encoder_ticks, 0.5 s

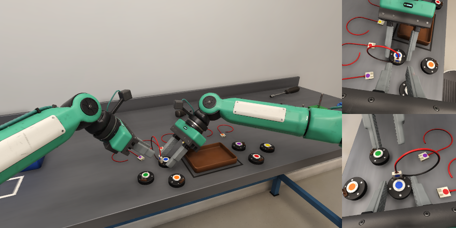R joints 62 20 -68 72 103 -64 118, 663 39 17, -10 75 -65, 99 14 1, 43. L joints 64 41 -67 91 100 -59 -43, 652 99 70, 10 -70 -70, -99 -14 0, 26. Torso joints 614. Camera 155 193 393, 87 -29 -40, -33 -94 -2
2753,2276,1278,2863,3218,1324,3388,43,2775,2510,1281,3085,3180,1376,1556,26,614

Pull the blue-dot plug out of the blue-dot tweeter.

2750,2273,1273,2855,3213,1325,3388,34,2756,2449,1264,3034,3150,1397,1548,26,613
